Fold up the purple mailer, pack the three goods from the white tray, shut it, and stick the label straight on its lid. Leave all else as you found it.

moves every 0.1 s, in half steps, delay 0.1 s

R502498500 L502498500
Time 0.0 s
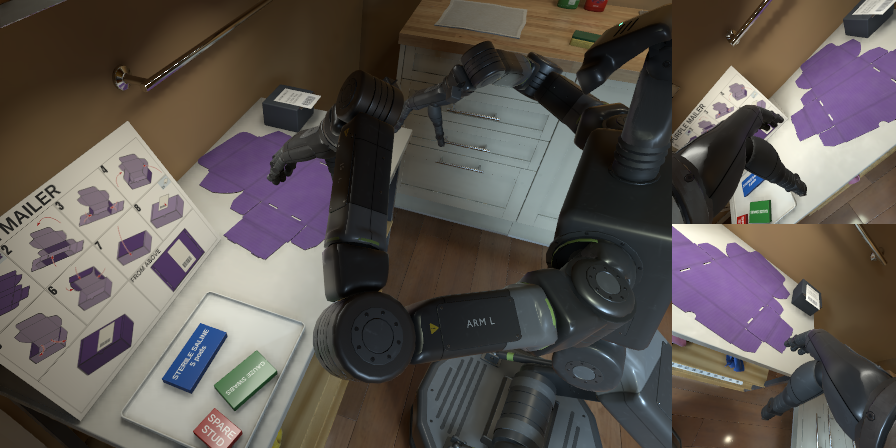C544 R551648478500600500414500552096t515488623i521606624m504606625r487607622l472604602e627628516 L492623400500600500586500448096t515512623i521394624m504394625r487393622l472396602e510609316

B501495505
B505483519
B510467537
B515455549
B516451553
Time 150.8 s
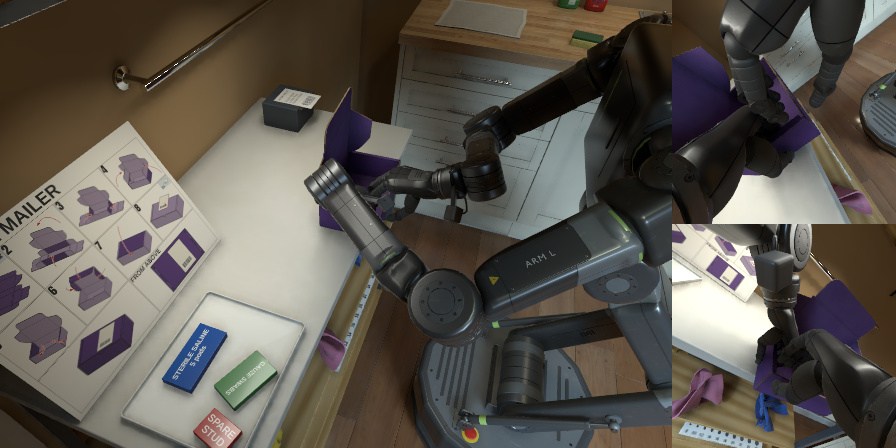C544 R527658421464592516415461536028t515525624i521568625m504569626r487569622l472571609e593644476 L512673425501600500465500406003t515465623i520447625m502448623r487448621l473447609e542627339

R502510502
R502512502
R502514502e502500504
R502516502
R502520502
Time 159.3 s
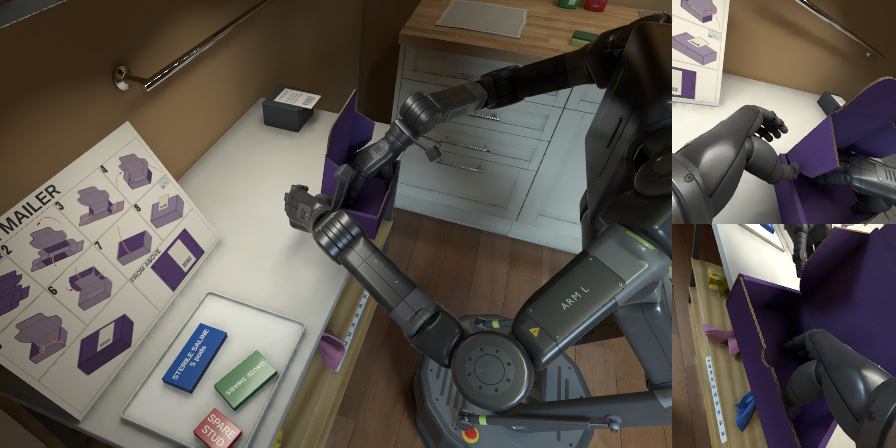C544 R522674455494600507408498460095t514491624i520599626m504602626r487603621l473599605e607634512 L493653427527550582595500469053t515487625i521419625m504420625r487419622l472417609e554633320

Ri501504499 L502490524
Lt502501500
Ri500504498 Lt503500500
L500498502t503499500
Rm499500500 Lt504498500
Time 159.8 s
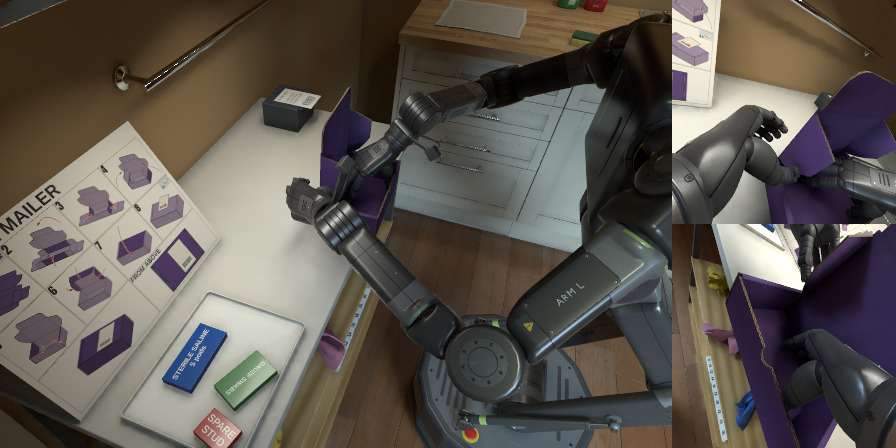C544 R522674455495600507408498460096t515491624i521601626m503604625r487603621l473599605e606633512 L494651431527550582595500468055t513490624i521419625m504420625r487419622l472417609e553634323

hold
Rt506504501m500499501 L503498508t502494500i500505500m500505500r501505500l500506500
Ri500504498m500499501 L506500520
L509500527t501494500i500505500m500505500r500505500l500505500
Rt505505501i500504498 L507500527t501495500i500505500m500505500r500505500l500506500
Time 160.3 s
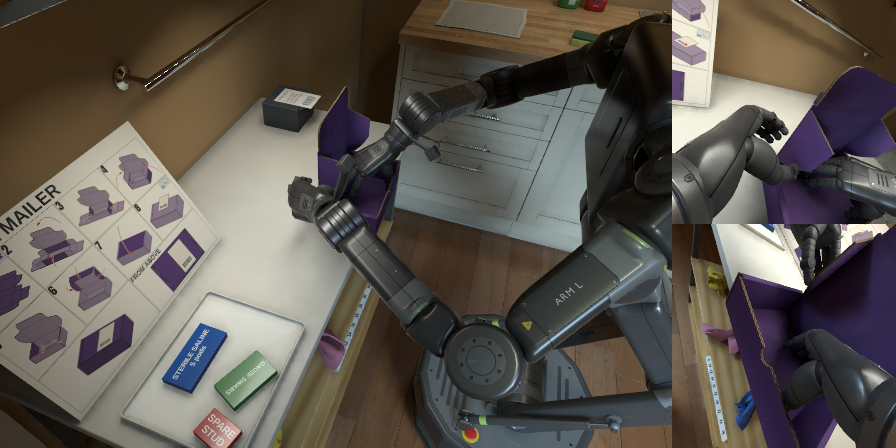C544 R522674455495600507408498461096t515491624i521601626m503603625r487603621l472599605e606633512 L494652433527550582595500468047t514486624i521424625m504424625r488423622l472422609e553634323

Rt505504501i501505498m500498501 L504500524t501496500i500505500m500505500r500505500
Rt505504500i501506497 L502500520t501501500i500505500m500505500r500505500l500505500
Ri501507497 L502500516i500505500m500505500r500505500l500505500
Ri500507497 L501500512i500505500m500505500r500505500l500505500
Ri500504498m500498501 L501500508i500505500m500505500r500505500l500505500
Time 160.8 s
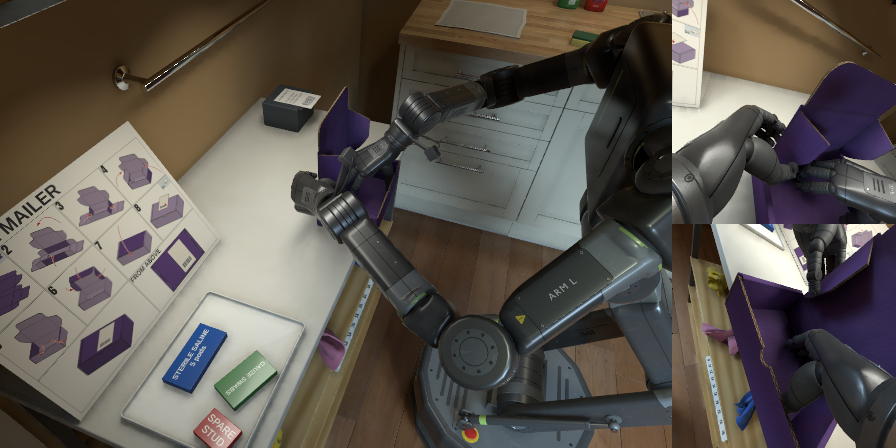C544 R522674455495600507408498461096t516492623i522603625m504603625r487603621l472600605e606633512 L495652437527550582595500468038t513485624i521431625m504432625r488431622l472430609e552635327

Ri499500500 L501500508i500505500m500505500r500505500l501505500
Ri500499501 L503500506i500505500m500505500r500505500l501505500
Rt503502500m501497500 L503498506i500505500m500505500r500505500l500505500
L503498506i500506500m500505500r500505500l500505500
Li500506500m500505500r500505500l500505500
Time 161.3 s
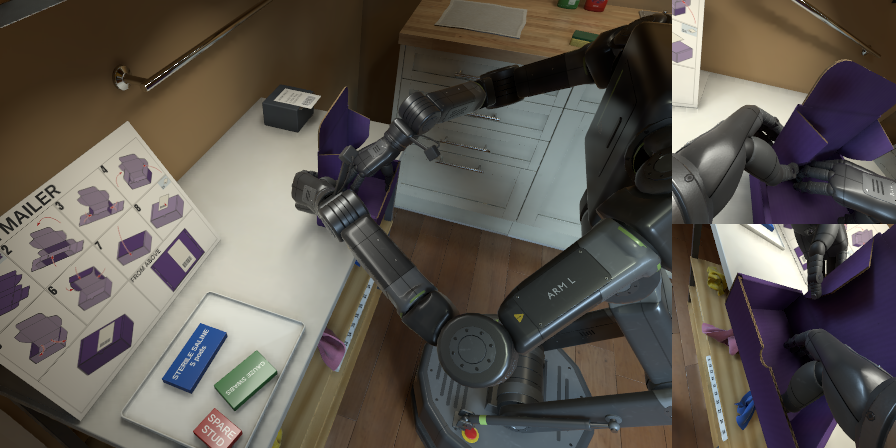C544 R522674455495600507408499461095t517493623i521603625m504603625r487603621l472600605e606633512 L495652438527550582595500468030t513486624i521440626m504441625r488439622l472439609e551635328

Rt502502501 L502498504i500506500m500505500r500506500l500505500
Ri500499500 Li500506500m500505500r500506500l500505500
Rm501497501 Li500506500m500505500r500506500l500505500
Rt501503500 Lt502492500i500502499m500501499r500506500l500505500
Lt502485499i500505497m500501498r500503499
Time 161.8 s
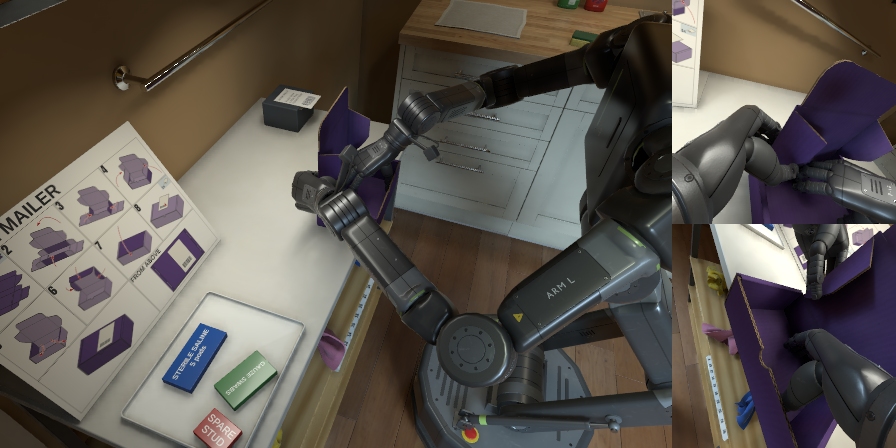C544 R522674455496600507408499461095t516493624i521602625m504603625r487603621l472600605e606633512 L495652439527550582595500468024t513486624i521447627m504446626r487447623l472447609e551635328

Lt503478497i499508496m500503498r500504498
Rt501503501 Lt502478496i499509495m500504498r501505498
Rm500497502 Lt501486497i499509496r501505498
Rt500503501 Lt500490498i499512496m501506499l500503500
Lt500490497i499512496m501506499r501504498
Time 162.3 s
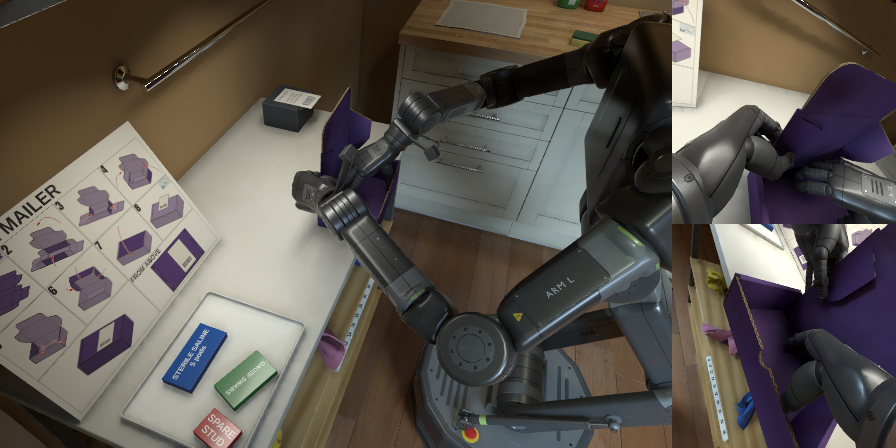C544 R522674455495600507408498461094t516493624i521602625m504602626r487603621l472600604e606633512 L495652439527550582595500468004t515469623i520451624m504450624r488450621l472449609e551635328

Rm500497501 L502498498t500495499i500506498m500502500r500502499l500501500
L504498496t500499499i501498499m499498499r500499500l499498500
L505500491t501500499i501497499m499497499r500498500l500497500
L507500485t501501500i500497500m500497500r500498500l500497500
L506500481t500501500i500498500m500497500r500498500l500497500e502492480
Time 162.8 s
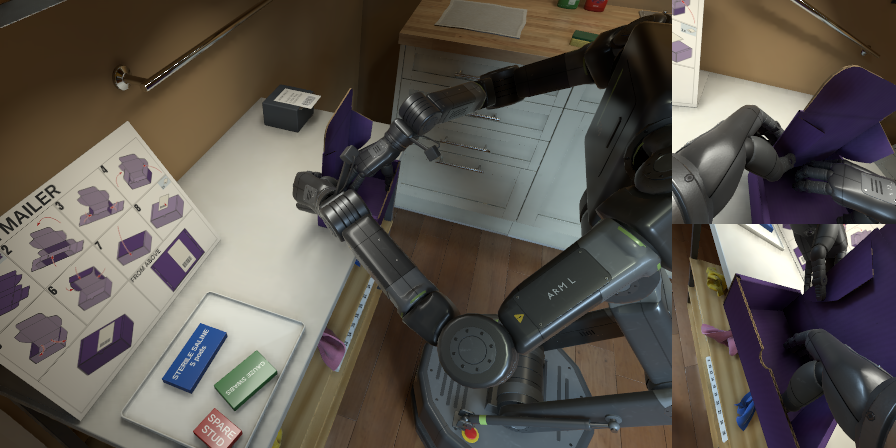C544 R522674455495600507408498461094t516493624i521602625m504602626r487603621l472600604e606634512 L496652438527550582595500468010t515473623i520448624m504447624r487447622l472448609e552635327

Rt500503500 L504500478t500501500i500498500m500498500r500498500l500496500
R506516503502500498500m499497500 L502500476t500507500i500486500m500486500r500492499l500488500
L500500474t500514500i500481499m500477500r499478499l501477500
L498498474t500517501i500477499m501480500r500479499l500480500
L494498476t500515500i500488500m500490500r501486499l501487500
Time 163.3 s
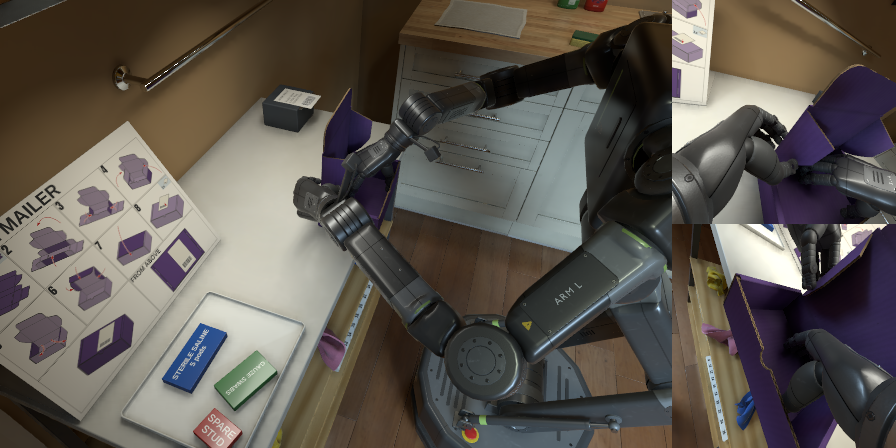C544 R522674454495600508408499461094t515493623i521602625m504603625r487603621l472601604e606634512 L496652432527550582595500469045t515486624i520427624m504425625r487426622l472426610e553634322

L492498477t500505501i500496501m500499501r501496500l500495499
L488500477t500498500
L481498468t500495500m500501500r500501500
L467498451t500495500r500501500
L465498451t500496500
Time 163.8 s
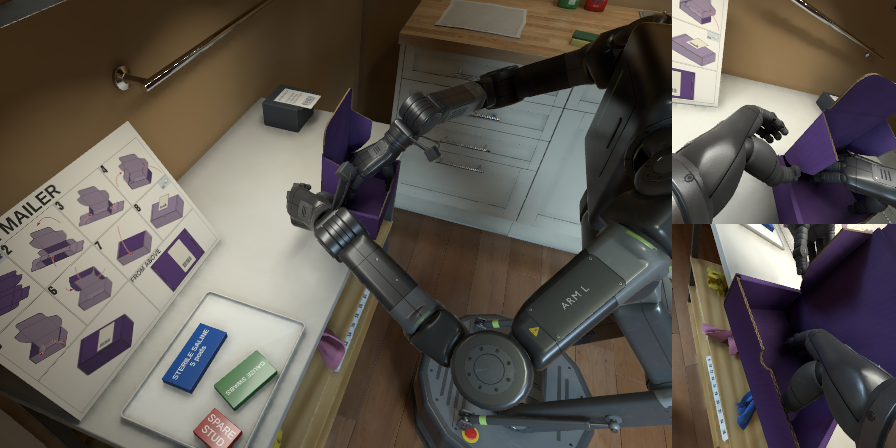C544 R522674454495600508408499461094t515493623i521602625m504603625r487603621l472601604e606634511 L492652424527550582595500469050t515489624i520423625m504424625r488423621l472421609e554632319

L479498470t500495500
Lt500495500
hold
hold
hold
Rm499496501
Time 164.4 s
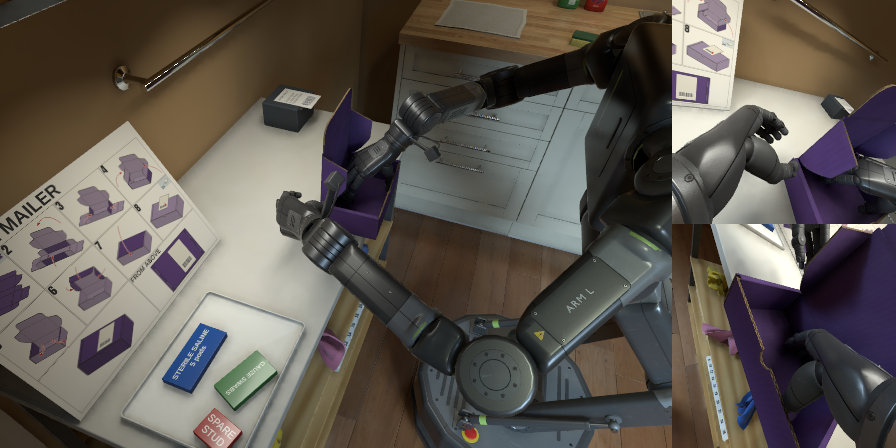C544 R522674454495600508408499461094t515493623i521602625m504603625r487603621l472601604e606634512 L489652420527550582595500469044t515483624i520423625m504424625r488423621l472421609e554631317

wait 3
Rm500496502
hold
hold
L500500502
hold
Rt502502500
hold
Rm500496500
hold
Rt502502501
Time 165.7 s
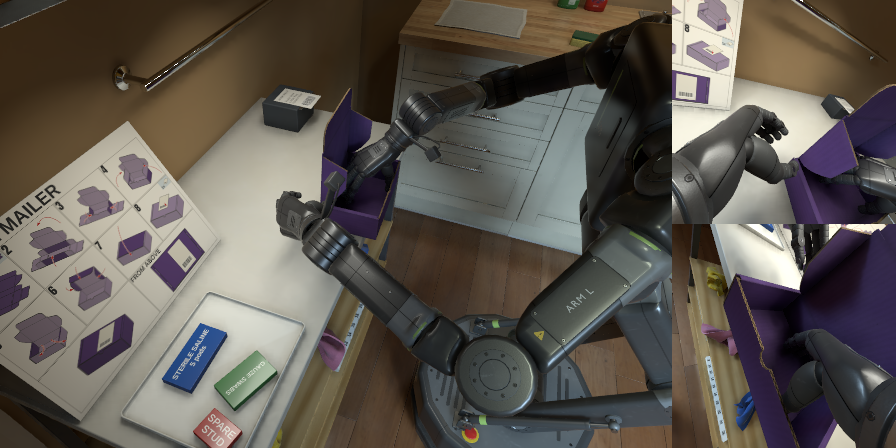C544 R522674454495600508408498461094t515493623i521602625m504602626r487603621l472601604e606634512 L489652420527550582595500469044t515483624i520423625m504424625r488423621l472421609e554632318

Rt502503501
Rm499497501 L502496502498500500500t500498500i501502500m500502500r500502500l500504500
L507476491481500508500t500493500i501508500m500507500r500508500l500509500
Rt502502500 L510452479459500516500t500489500i500512500m500512500r500512500l500512500
L511432473446498521500t500489500i500511500m500510500r500510500l500506500
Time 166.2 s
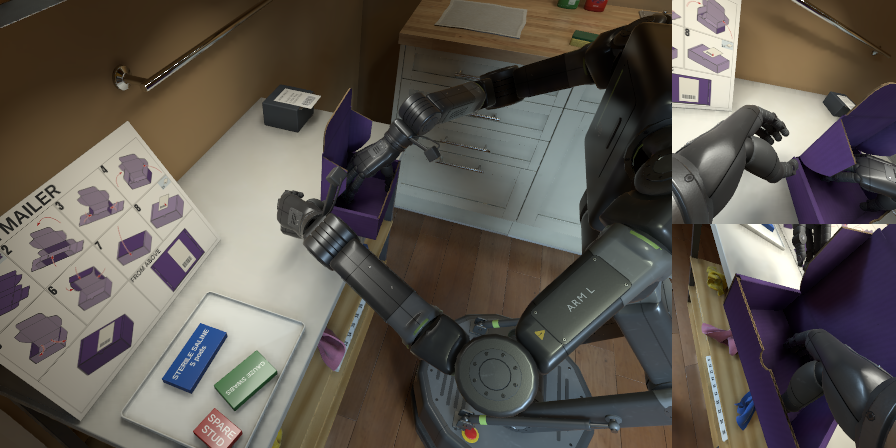C544 R522674454495600508408498461093t515493623i521602625m504602625r487603621l472601604e606634512 L490648418525560576595501468031t515477624i521430625m504430625r488430622l472430609e552626315

L514428477444498523500t500492498i500504499m500502499r500505500l500504500
L513424485446498521500t500501500i500501500m500501500
Rm500497501 L511416491452498521500t500501500r500501500
L507410505465498513500t501486496i499509498m500505499
L504410520483500508500t500501501i500501500m500501500
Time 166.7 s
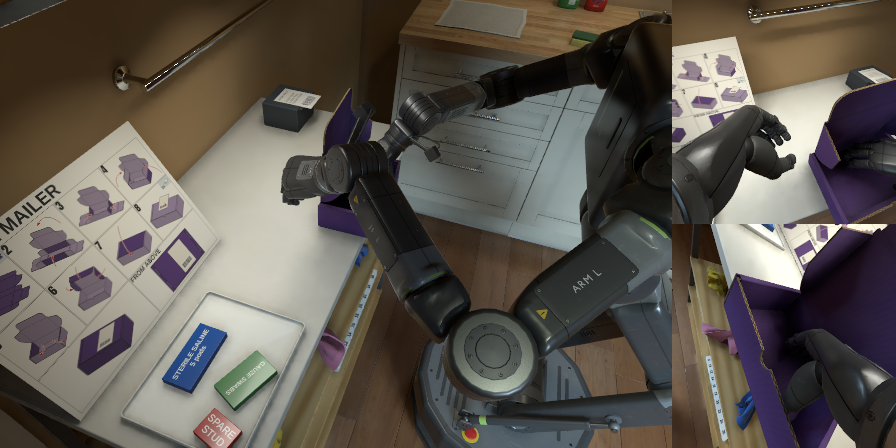C544 R522674454495600508408498461093t515493623i521602625m504602625r487603621l472601604e606634512 L492631413511588545595504470017t515469623i521437625m504436625r488436622l472434609e544612316

L502416544t500498500i500502500m500501500e461462550
L502424566498500500500t501489496i500506498m500504499
L505446578t500499500i500501500m501500500
Rt503502500 L511474577t499505502i500496501m500499501
L517496571
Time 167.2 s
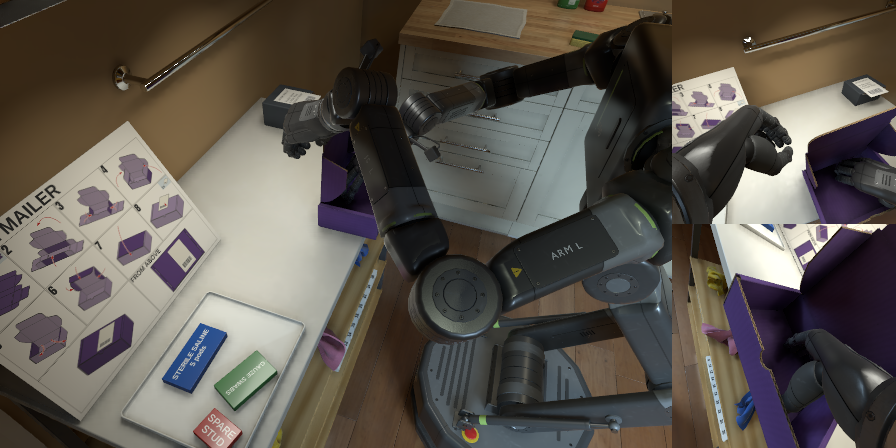C544 R522674455495600508408498461094t515493623i521602625m504602625r487603621l472601604e606634512 L492616427510590543595504470011t515465623i521440625m504438625r488436622l472434609e535606330

Rt503502501m499498501 L521504570i500497501
Rt503503501 L525512574
L529520572
Rm499498500 L523516550
Rt503502500m499498500 L512508523
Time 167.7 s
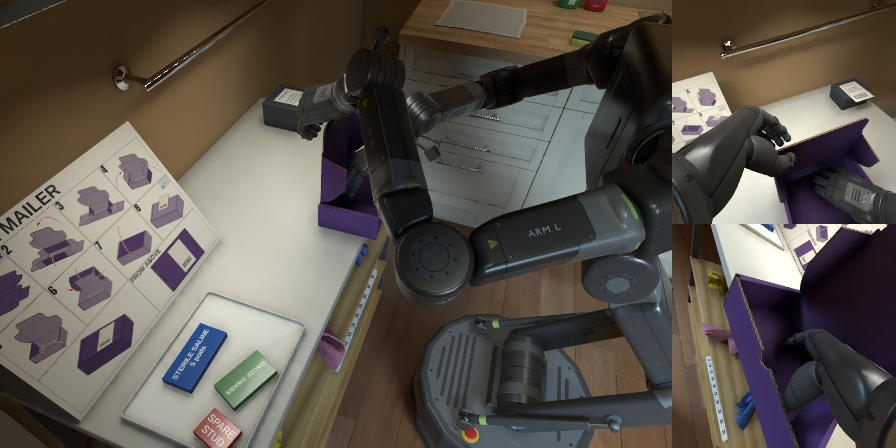C544 R522674455495600508408498461093t516494624i521602625m504602625r487603621l472601604e606634512 L498619443510590543595504470017t515469624i521437626m504437625r488436622l472434609e533608344

Rt503501500 L502500504
hold
Rt503502501
hold
Rm499499501
Rt503501500
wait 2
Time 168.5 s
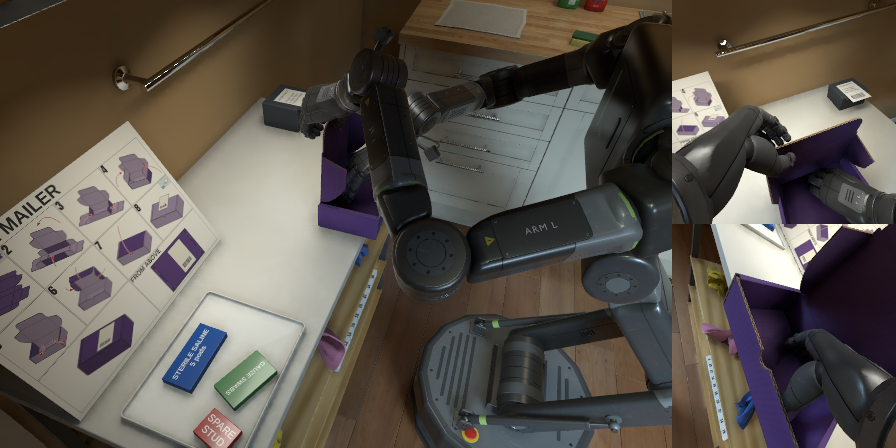C544 R522674455495600508408499461093t516494623i521602625m504602625r487603621l472601604e606634512 L498619444510590543595504470017t515469624i521437626m504437625r488436622l472434609e533608344

hold
Rt503501500
hold
Lt500494500i500506500m500505500r500505500l500505500
Rm500499501
Rt503502501 Lt500494500i500506500m500506500r500505500l500505500
Lt500495500i500506500m500506500r500505500l500505500
Lt500495500i500506500m500506500r500505500l500505500
Rt503501500 Lt500495500i500506500m500506500r500505500l501505500
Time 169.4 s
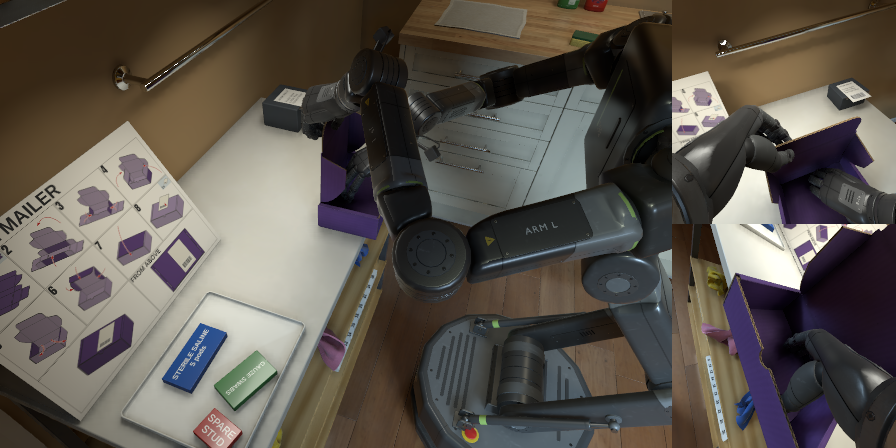C544 R522674455495600508408498461093t516494624i521602625m504602626r487603621l472601604e606634512 L498619444510590543595504470004t515463625i521444626m504443626r488442622l472440609e533608344

L502500500503500510500t501496498i500504498m500501499r500507500l501507500
Rm499500500 L504500500511500533500t502485493i499508496m501503497r500506500l500507500
L508502499517500553500t503474488i499513494m501505496r500505498e520536458
L510504497520500562500t503471487i499514494m501506497r501505498e526546453
L510506497520500564500t503473487i499515493l501502499
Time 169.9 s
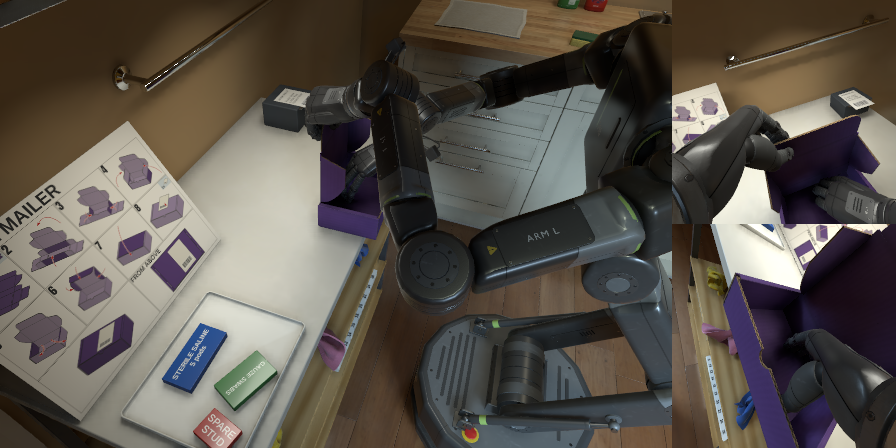C544 R522674455495600508408499461093t516494623i521602625m504602625r487603621l472601604e606633512 L498620444489586549592528471000t515460624i521447626m504447624r487449622l472449609e536614338

L508508497522500564500t503474488i499517493l502502499
Rt503501500 L504512500520500562500t502475488i499517492
L498516502520500560500i498518492
L494522505517500555500
L488528505516498545500e550570501
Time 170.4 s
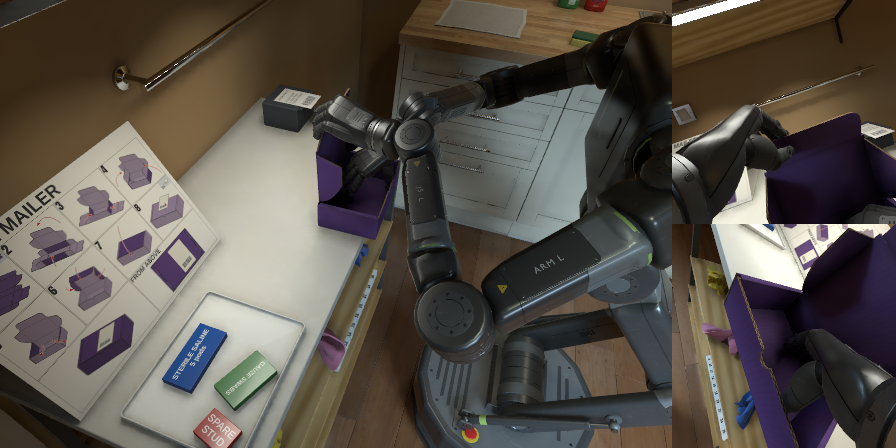C544 R522674455495600508408499461093t516494623i521602625m503602625r487603621l472601604e606634512 L498621444451562562565573478000t517459624i521445626m505448624r488451622l473449609e546631332

Rm501500500 L486532505513498535500
L483536508508498523500
L483542508506498516500t500476489
Rm500499501 L483544508503498508500
L484546506t500478490r501506497l502503499
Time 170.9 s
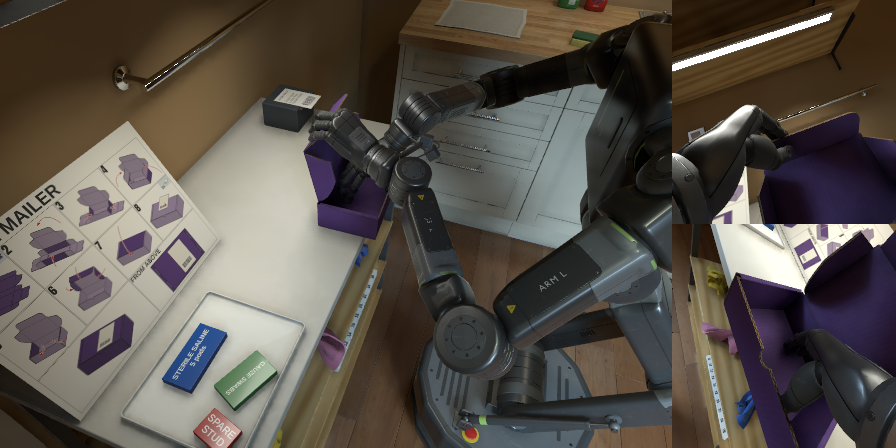C544 R522674455496600508408499461093t516494623i521602625m504603625r487603621l472601604e606633511 L495625445438543566544588485000t516457623i521445626m505446625r487448623l473447610e554641334

L484544506
L484542506499498494500
L486540505499498490500t501475488i499514493r501509496l501503499
L492532503
L504520500501500490500
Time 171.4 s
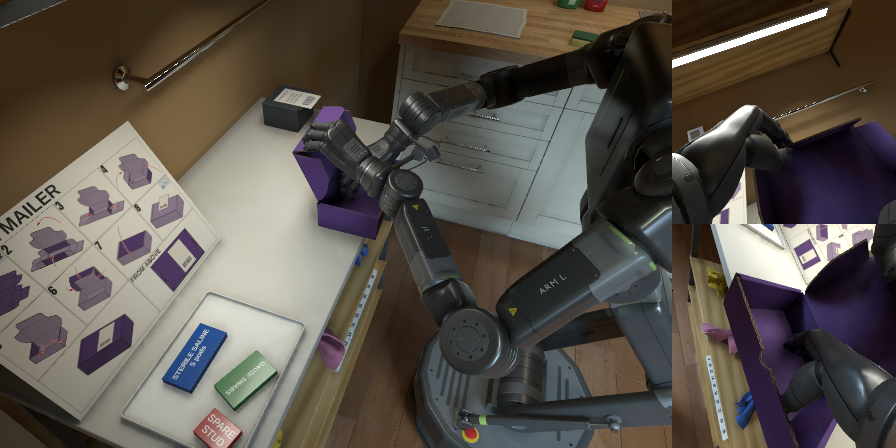C544 R522674455495600508408499461093t516494623i521602625m504602625r487603621l472601604e606633511 L492630446437542566544589485000t515460624i520448625m505446625r487445623l473447610e555643336

L520506494t504473487i500514494r502508497l500503499
Rm500499501 L533492489e496490478
L543484486499500490500
Rt503502501 L547482485
L547484485499500490500
